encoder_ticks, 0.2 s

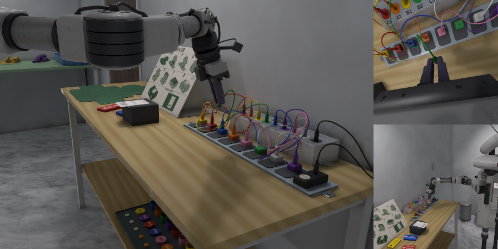R joints 40 86 -86 99 76 -80 50, 821 110 158, 30 11 -95, 17 -98 -7, 10. Torso joints 682. Base. Camera 536 -773 368, 20 93 -30, 98 -21 0
2502,3031,1072,3173,2908,1138,2617,10,682,0,0,2048

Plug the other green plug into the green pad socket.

2549,3014,1052,3177,2817,1240,2568,0,682,0,0,2048
